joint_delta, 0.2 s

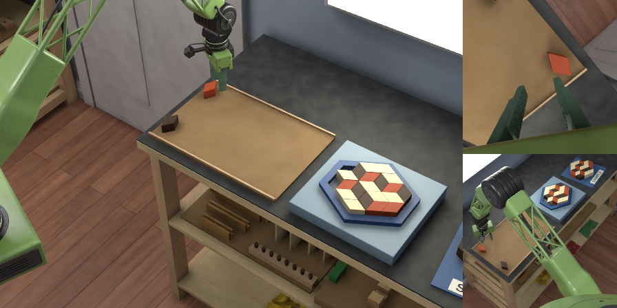R joints -16 49 101 0 30 26, 850 220 74, 0 0 -100, 17 98 0, 45. Torso joints 708. Base. Camera 39 -1288 1485, 34 62 -70, 85 -52 -4

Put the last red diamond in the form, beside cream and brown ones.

R477512496500491498500 B500500500
